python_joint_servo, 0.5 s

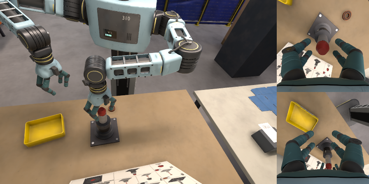R joints 120 58 -120 124 -80 78 84, 396 -211 1081, 0 1 -100, -92 40 0, 44, tips 19 -30 131, 19 30 131, -19 30 131, -19 -31 131. L joints 91 16 -96 90 -89 84 -139, 452 1 1041, 0 0 -100, -83 55 0, 60, tips 19 38 131, 19 -38 131, -19 -39 131, -19 37 131. Torso joints 802. Base. Camera 784 144 1544, -69 0 -73, -12 99 11
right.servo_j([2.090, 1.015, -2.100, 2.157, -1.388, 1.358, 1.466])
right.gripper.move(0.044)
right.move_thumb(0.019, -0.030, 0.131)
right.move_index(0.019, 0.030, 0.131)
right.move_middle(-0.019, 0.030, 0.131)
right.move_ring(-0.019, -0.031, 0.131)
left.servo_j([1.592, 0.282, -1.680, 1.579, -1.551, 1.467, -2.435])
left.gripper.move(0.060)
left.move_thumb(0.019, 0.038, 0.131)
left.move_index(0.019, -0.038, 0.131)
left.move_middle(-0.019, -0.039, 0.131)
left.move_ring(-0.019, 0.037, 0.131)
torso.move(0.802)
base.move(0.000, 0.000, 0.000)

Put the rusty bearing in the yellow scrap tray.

right.servo_j([2.050, 0.958, -2.104, 2.184, -1.421, 1.307, 1.548])
right.move_ring(-0.019, -0.030, 0.132)
left.servo_j([1.628, 0.300, -1.653, 1.604, -1.524, 1.503, -2.378])
left.move_thumb(0.019, 0.039, 0.131)
left.move_index(0.019, -0.038, 0.132)
left.move_middle(-0.019, -0.038, 0.131)
left.move_ring(-0.019, 0.039, 0.131)
